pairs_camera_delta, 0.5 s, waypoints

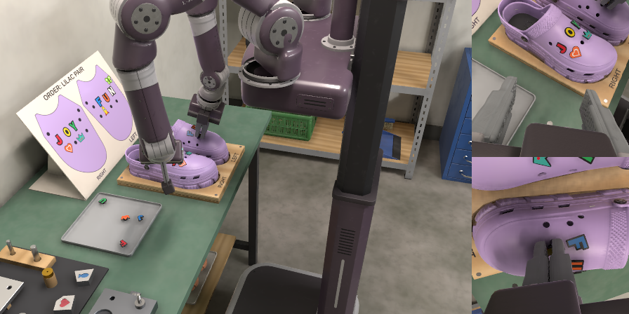R -106 -75 1465, -22 64 73, -95 -30 -3, 6. L -181 5 1220, -9 16 98, 99 -2 10, 70. Base. Camera 903, -1 -81 -58

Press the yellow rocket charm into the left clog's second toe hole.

R: position x=-3 y=+6 z=+2 rotation rx=+0.8 ry=+1.9 rz=-1.6 grip=+2 | L: position x=-1 y=+0 z=+0 rotation rx=+0.0 ry=+0.1 rz=+0.0
